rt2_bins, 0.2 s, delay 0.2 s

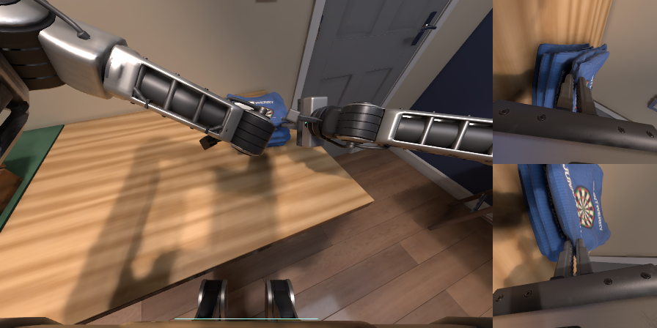R 524 -117 922, 77 38 -51, 53 6 85, 6. L 507 14 922, 84 11 -53, 53 7 85, 7. Base. Head 0 49. Camera 118 0 1200, 66 0 -75, 0 -100 0

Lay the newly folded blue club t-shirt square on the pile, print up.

0 127 128 125 128 128 128 241 127 128 125 128 128 128 240 128 128 128 128 128
